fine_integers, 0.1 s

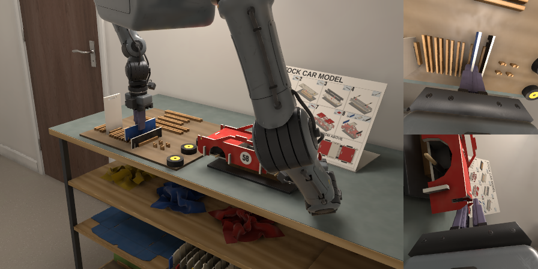R 431 -82 97, 59 81 0, 0 0 100, 14. L 138 507 67, 0 0 -100, 40 -92 0, 4. Base. Camera -360 -894 610, 44 82 -37, 88 -47 0
43142,-8165,9738,6070,18616,18642,1383,13788,50723,6749,30754,6394,50,395,0,0,0

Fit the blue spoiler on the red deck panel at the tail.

42120,-11220,10438,5110,19327,19350,5383,14814,49004,10449,30743,6394,42,0,-8,17,3
